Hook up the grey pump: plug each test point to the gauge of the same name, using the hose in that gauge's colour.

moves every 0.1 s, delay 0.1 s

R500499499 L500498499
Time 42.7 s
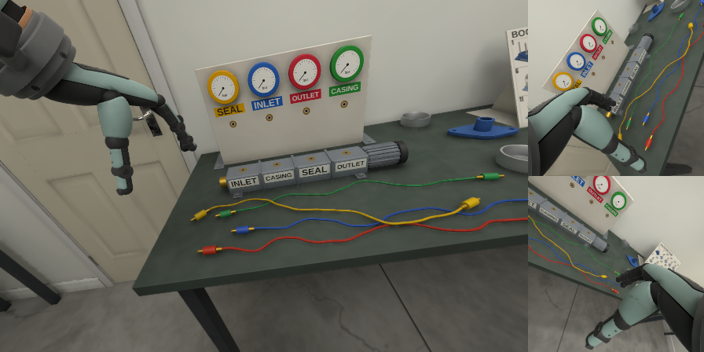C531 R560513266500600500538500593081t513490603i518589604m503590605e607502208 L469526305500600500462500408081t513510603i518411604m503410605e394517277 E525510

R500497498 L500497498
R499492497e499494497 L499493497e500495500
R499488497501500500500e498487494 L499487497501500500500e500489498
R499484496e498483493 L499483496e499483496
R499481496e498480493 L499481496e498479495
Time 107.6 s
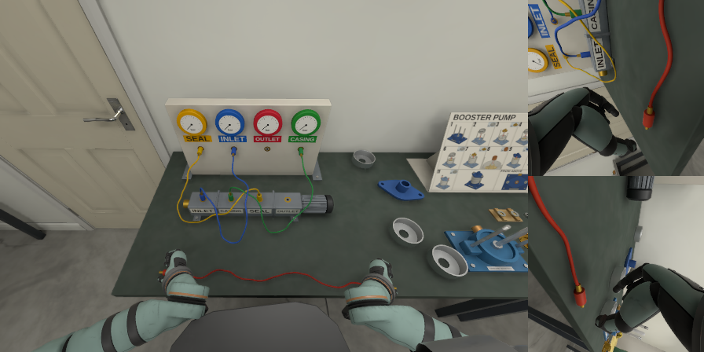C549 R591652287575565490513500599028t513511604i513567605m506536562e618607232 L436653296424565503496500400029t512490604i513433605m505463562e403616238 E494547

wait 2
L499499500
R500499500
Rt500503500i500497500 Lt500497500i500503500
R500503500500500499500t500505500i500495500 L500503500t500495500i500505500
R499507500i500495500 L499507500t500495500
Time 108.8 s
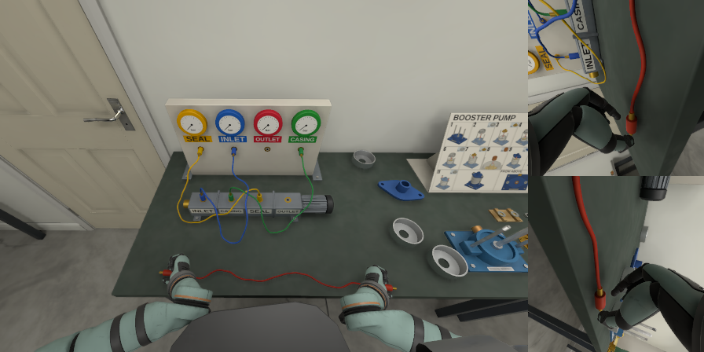C549 R591661287576564491513499599016t513518604i513557606m506536562e616609234 L436661296423564503496500400017t513482605i513441605m505463562e404617239 E494547

R499505500i500494500 L500505499t500496500i500505500
R499502499t500504500i501494500 L500502500t500495500i500505500
R500500499t500504500i501494500 Lt500495500i500505500
Rt500504500i501494500 Lt500495500i500505500
Rt499502500i500496500 Lt500495500i501505500
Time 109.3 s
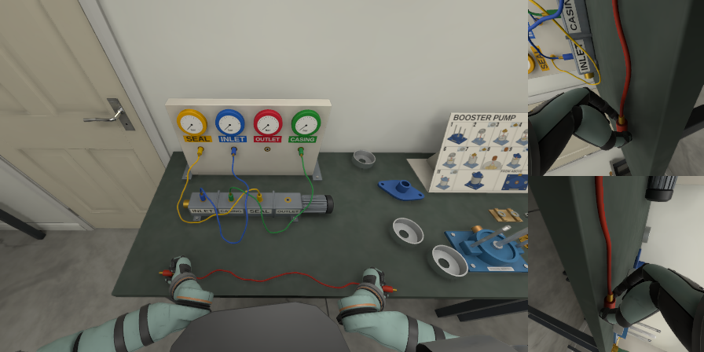C549 R591664287576564491513499599008t513523604i513550606m506536562e616609234 L436664296424564503496500400007t513476605i513448606m505463562e404617239 E494547

Rt500504499i501494498 Lt500497499i500504499
Rt501510497i502489495m500500498 Lt501492497i502508497m500500498
Rt501514496i502486494m500500497 Lt501487496i502513495m500500497
Ri502488495 Lt501486496
Rt502512497i502489496m500500497 Lt501486496i502513495m500500497
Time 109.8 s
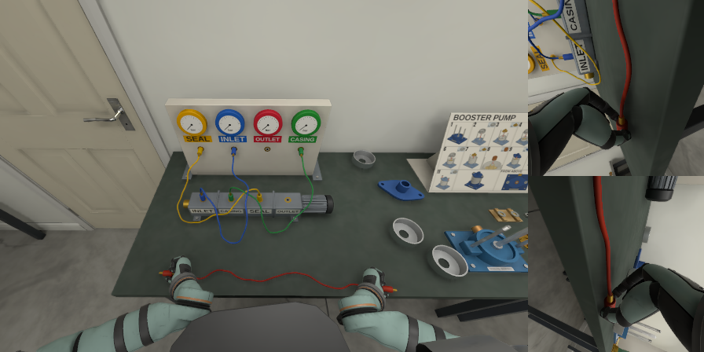C549 R591664287576564491513499599006t513523604i513547605m506536560e616609234 L436664296424564503496500400005t513474604i513450605m506463560e404617239 E494547

Rt501508498i501493498m500500497 Lm500500497
Rt501507499i500494499
Rm500500497 Lm500500497
R499499500t501506499i501493498 L499499500
R498499501m500501498
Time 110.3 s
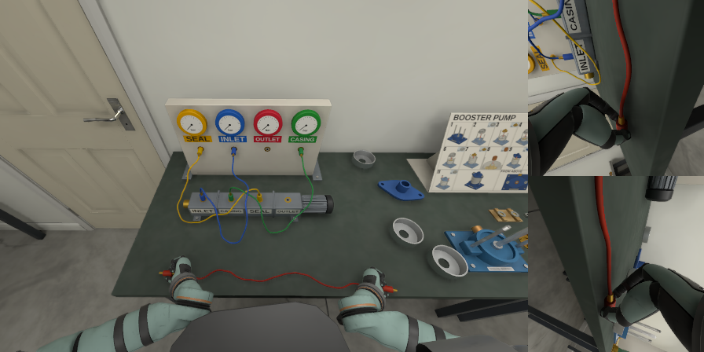C549 R591664287576564491513499599006t513524605i513548606m506536556e616609234 L436664296424565503496500400005t513474604i513450605m506463556e404617239 E494547

L499499500m500500498
hold
hold
R500496500 L500496500t502486496m500499498
R499492501 L500491500
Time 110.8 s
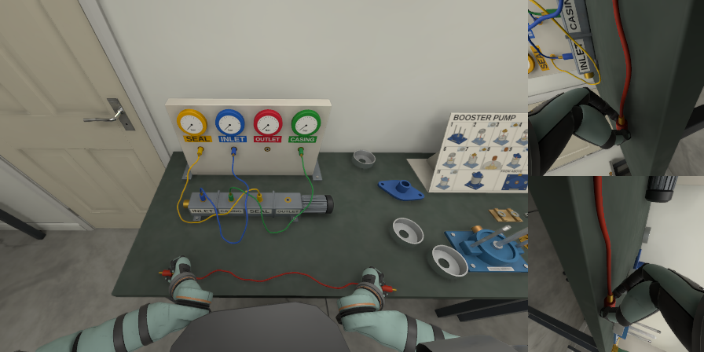C549 R590664287576564491513499599007t513523605i513548606m506537555e616610235 L436664296424564503496500400005t513474604i513450605m506463554e404616239 E494547

R497484505 L503481502
R495476509 L507471506e504502503
R490470515500500503500t501508498i501493497 L515465512501502500500e509504510
R484467520501500506500t501507498 L522462519501506500500e512504517
R481468523503501511500t501508498i501492497 L527465522501512499500e509499524
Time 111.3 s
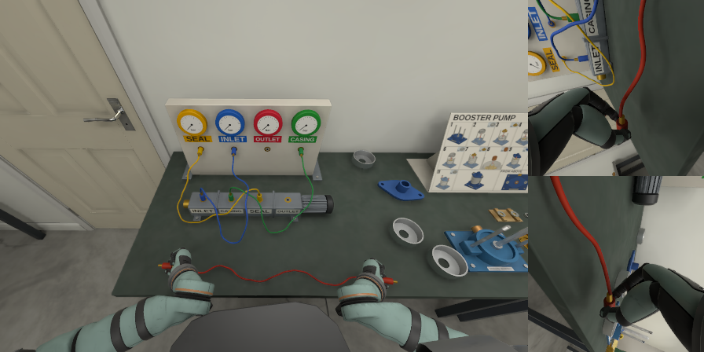C549 R587652293574567491513500599007t513523605i513548606m506537555e613612236 L441650300424565505493501400005t513474604i513450605m506462553e407618243 E494547

R481472524504501515500t501507498i501494498m500500499 L529470523502516499500e503492531
R480476524505501517500 L528475524502517499500
R478478524505501518500e489508515 L529477525502518499500
R478479524504501517500e488508517 L529480525502518498500
R478481524504501517500e486508518 L529482526502518498500
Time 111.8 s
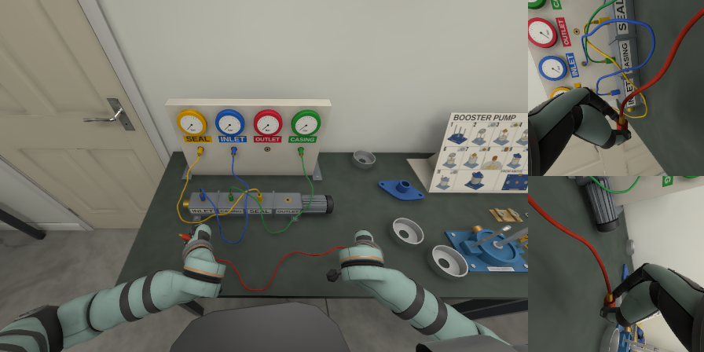C549 R575639306550586495516497599007t513524604i513548606m506537554e607616243 L457635314431565530464504407005t513474604i513450605m506462553e408611261 E494547

R477483524505502518500e486507518 L530483528502518498500
R476485524505501518500i501493498m500500501e487506519 L530485528502518498500
R476486525505501518500t501508498i502491497e488504520 L530486528502518498500
R477487525505501518500t501510498i502490497m500500499e490502520 L530488529501518497500
R476488524505501518500t501511497i502488496e491501519 L529489530501518497500
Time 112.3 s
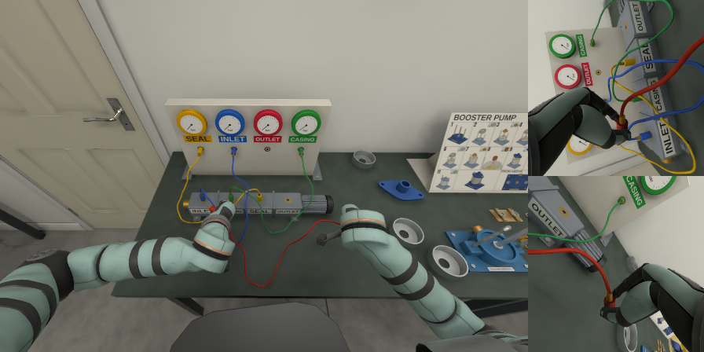C549 R561632320518598501520495598006t513524604i514548606m506537555e599620253 L475628331446566553435508424005t513474604i513450605m506462553e410596281 E494547

R475490524505501517500t501512497i502487495e492500518 L529490530502518498500
R475492525505501518500t501514496i502486494e493498516 L529492531502518498500
R475493525505501518500e494498514 L528493532502518497500
R475495524504501518500t502514496e494499513 L527494533501519497500
R475497524504501518500e493500511 L526496534501519498500
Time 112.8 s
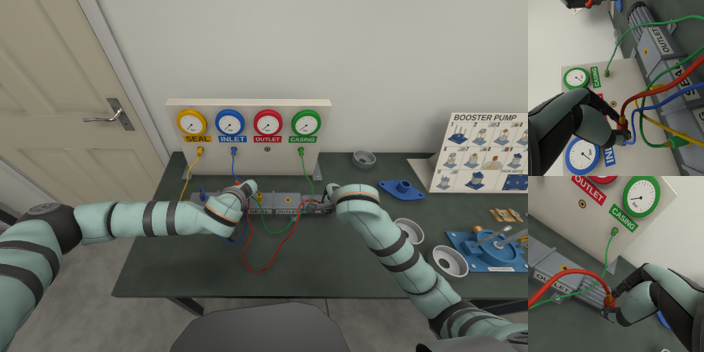C549 R546628335485598509524495597006t512524604i514547605m506537553e595619262 L491624349469565570414513450005t513474604i513450605m506462553e414581293 E494547

R475500525505502518500e493500509 L525498535502518498500
R475504525505502518500 L523500536502518497500
R475509523505501518500 L521504537501518497500
R477514521505501517500 L517507537501518498500
R484518515505501515500 L511508533502515498500
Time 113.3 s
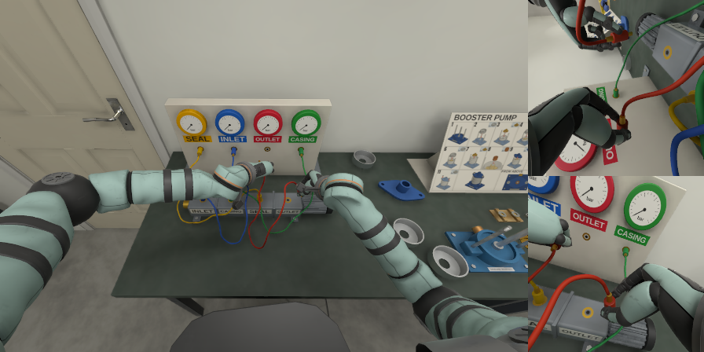C549 R531630349453587517528496596006t512524604i514547605m506537553e590620265 L505625369497563577403517482005t513474604i513450605m506462553e425573300 E494547

R491519508504501512500 L505509526501512498500
R496513502502501507500 L501507515500508499500
R499507499501500504500t504512497i501489496 L499503506501504500500
R500503498501500502500t503508498i500494498 L499500502
Rt503507498i500495498
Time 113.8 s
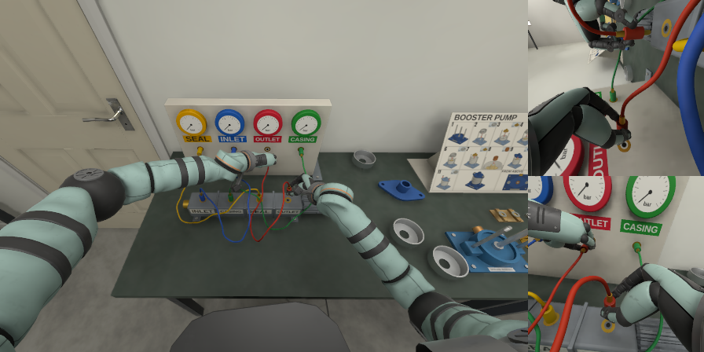C549 R527637353440577521530497595006t513524604i514547605m506537553e589622262 L508629380511562578402518499005t513474604i513450605m506462553e432575301 E494547

Rm500500501 L499499499
hold
Rt501506499
hold
R499498499
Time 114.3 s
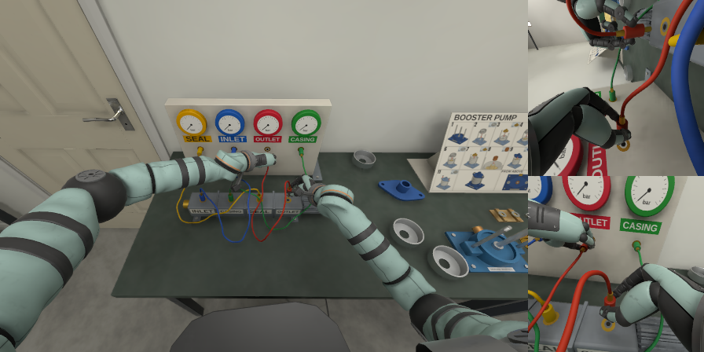C549 R527638353440577522530496595006t514524604i513548605m506537554e589622262 L508629380510562578402518499005t513474604i513450605m506462553e432575301 E494547

L499498498
hold
hold
R500501499 L500498501499501500500
R500503499500500501500 L500497503498501500500
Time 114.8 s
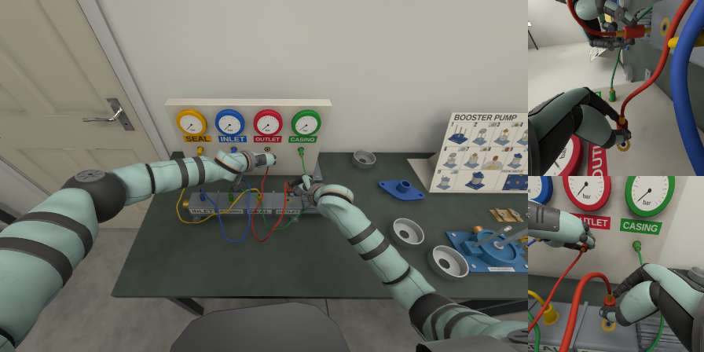C549 R527638353440577522530496595007t514523604i513548605m506537554e589622262 L508629380510562578402518499005t513474604i513450605m506462553e432575301 E494547

R500505498500500502500 L500497504497500500500
R501506498 L499497505497500500500
R501505498501500501500 L499498506498501500500
R500505499 L499497506
R499506499 L499497505
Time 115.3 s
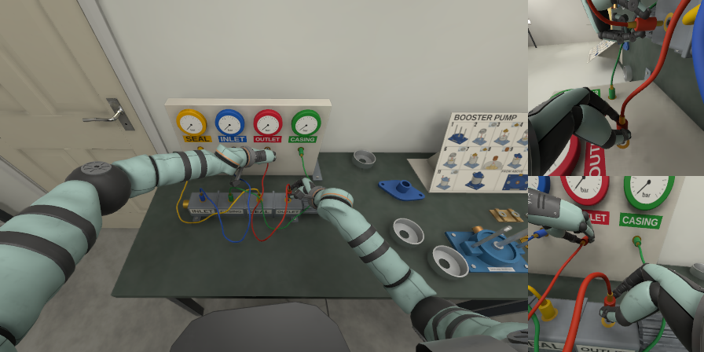C549 R527641353438576522530497595007t514523604i513548605m506537554e589622260 L508629383512565575402518499005t513474604i513450605m506462553e435572302 E494547

R499505499t500507498m500500501 L499498505
R499504499 L500499505
R500503499 L500499504
R500502499i501493498
Rt500508498i502491497m500500499
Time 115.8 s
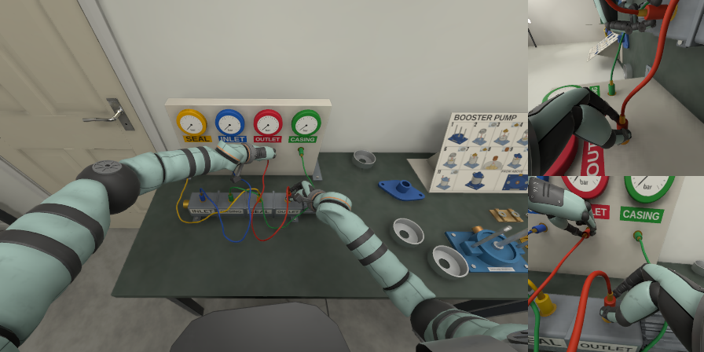C549 R527644353438575522530496595006t514524604i513548605m506537555e589623260 L508629386512565575402518500005t514474605i513450605m506462553e439572303 E494547

Rt500510498i502490497
Rt500511497i502489496m500500498
Rt500516495i502484494m500500499 L499498501t501482494i502516494m500500501
R499502499t502528488i505473486m499500500 L498498503t503471486i505527486
R499505498t504537480i508465476 L497499505t505462479i508534478
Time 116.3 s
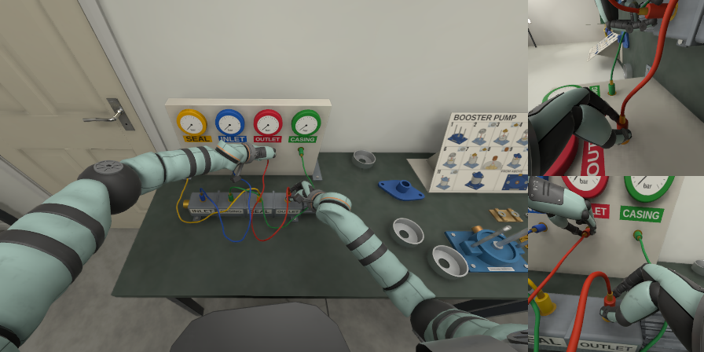C549 R527644353438575522530496595005t514524604i513547605m506537553e589623260 L508628387512565575402518500005t514474604i513450605m506462553e440572303 E494547

R499507498t504537480 L497499507t504463478i508535477
R499507498499500500500t505537480i509464475m500500499 L496500508
R499509498 L495500508i508536476m500500499
R499511498 L495500510t503465479
R499512498 L495500512
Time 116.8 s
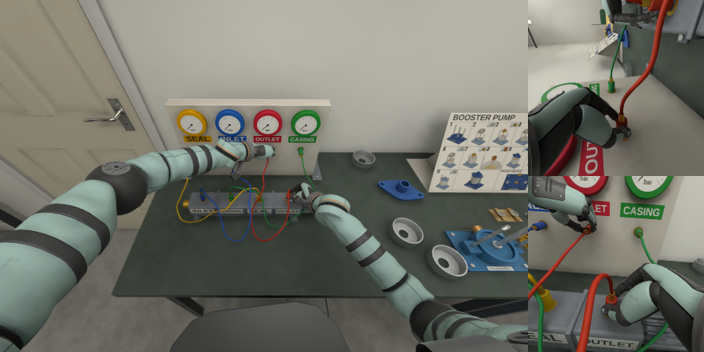C549 R527647353437575523530496595003t514527603i514548606m505537553e588623260 L508629390513565575402518500003t515471604i514450605m506462553e443573304 E494547

R500511498t504534481i509462474 L494500513
R500511498 L495499510
R500512499 L495500511
hold
hold
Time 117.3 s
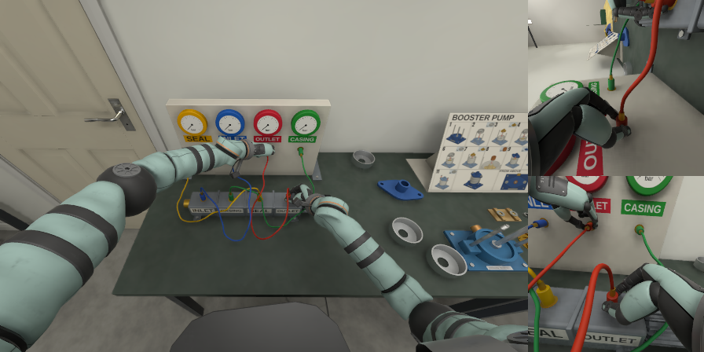C549 R526648354437574523530496595001t516531602i514551606m505537553e588623261 L508629392513566574402519501002t516470603i514449605m506462552e446573305 E494547

hold
hold
R501506501 L497500507
R501502502 L498499503
R502500502 L499499500
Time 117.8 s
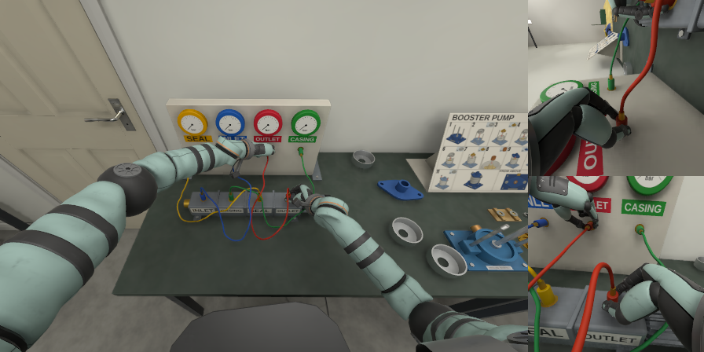C549 R526648353437575523530496595001t516531602i514551606m505537553e588623260 L508629391512565575402518500002t516470603i514449605m506462552e445573305 E494547

R502497502 L500498497
R503496501 L500498496
R504495500t502534480i508462475 L501497496
Ri508468478e506497502
R507495497t502533480i507471480 L500497496
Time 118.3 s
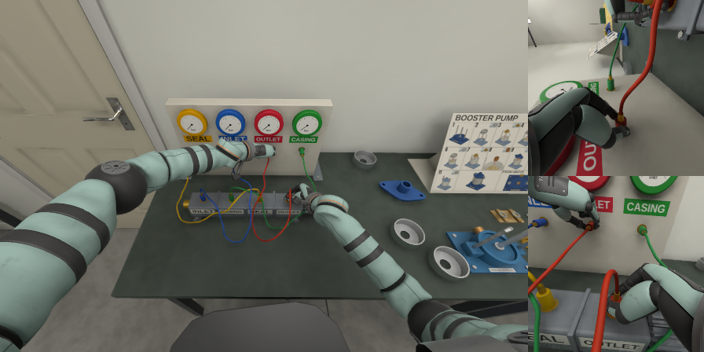C549 R526647352438575521530497595000t517532602i515540604m505537553e589623258 L509629388512565575402518500002t514470603i513449606m506462552e443572302 E494547

R507495497
Rt501531482i507468476
Rt501524488i506474483 Lt503473487i506531484
R507496498t500509497i502490496 L501497497t501490497i502511497
Rt500499500i500501500 Lt500501500i500499500
R507496497 L501497497t500501500i500499500
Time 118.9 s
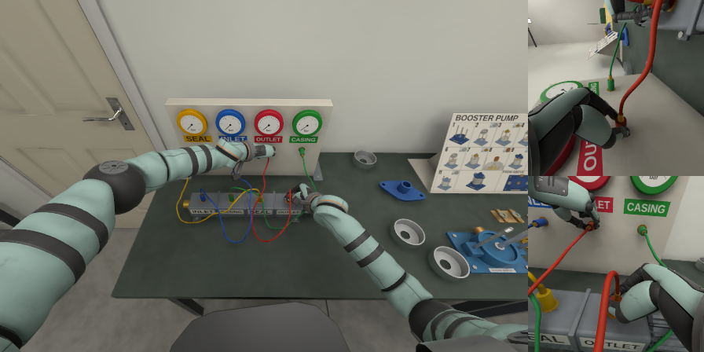C549 R526647352438575522530497595000t518530603i516542605m505537553e589623258 L508629388512565575402518500004t514472604i513448606m506462552e442572302 E494547

R506495498t499500499i498500499 L501497497t500501499i499498499
R506495498t499500499i499499499 L501496496t500501499i500498499
R506495498t498496500i499504499m500500502 L500496495t500505500i500495500m500500502
R507493497t496489500i498512498m500498503 L500494493t500512501i500490500m500501505
R509490495t494482500i498520498m500500504 L499491490t500515501i500488500
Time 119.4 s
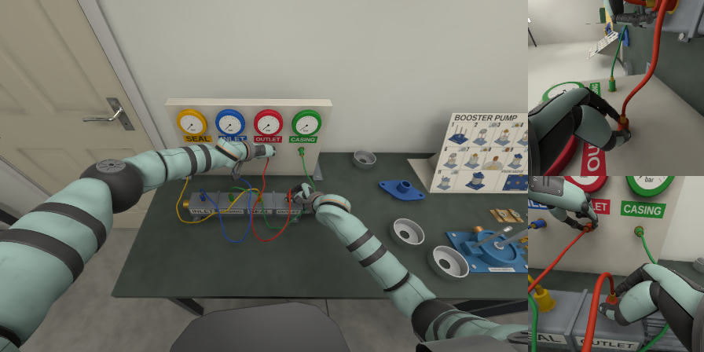C549 R527646352438575522530497595006t518525603i514549606m505537553e590623259 L508628387512565575402518500009t514475603i513444605m506462553e440571303 E494547

R513485493t495482500i499520499m500500503 L496486484t499511501m500500505
R516480491t498492501i500510501m500500505 L493482479m499500505
R521474487t500500501m500500505 L490477473m499500505
R526470483i500498501m500500505 L487474467
R528471478 L484473464
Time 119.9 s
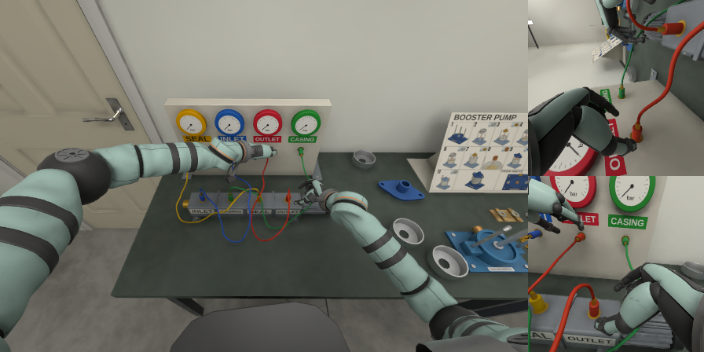C549 R537636347438575522530497595031t513509604i513569605m505536560e600619254 L505619376511565575402518499029t513489605i513432605m505463561e423561302 E494547

R529472475 L481474464
R528474473 L479476465
R526477473e530479478 L478478467
R521482477 L480483474
R515487483 L484488481
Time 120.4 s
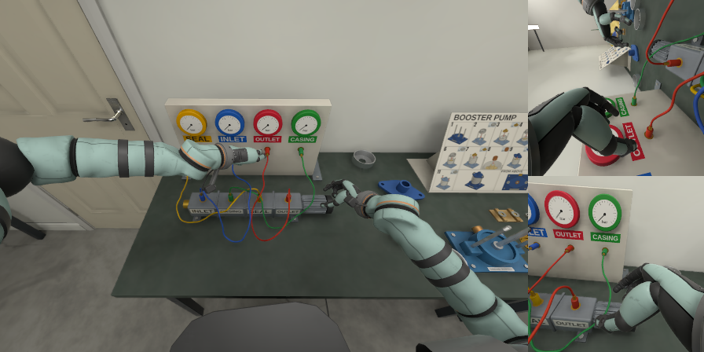C549 R553622334438575522530497595029t513511605i512567605m505536562e616609243 L494606358511565575402518499029t513489605i513432605m505463562e405551295 E494547

R509493489 L490492489
R505496494 L495495494
hold
hold
hold
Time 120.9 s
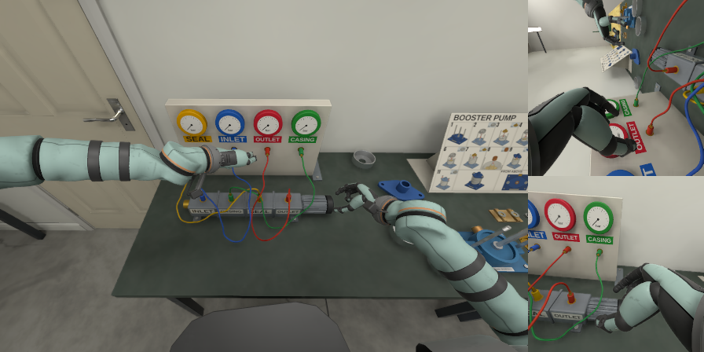C549 R556620330438575522530497595029t513511605i512567605m505536562e619607240 L490604354512565575402518499029t513489605i513432605m505463562e402549293 E494547

hold
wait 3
R499498498
hold
hold
hold
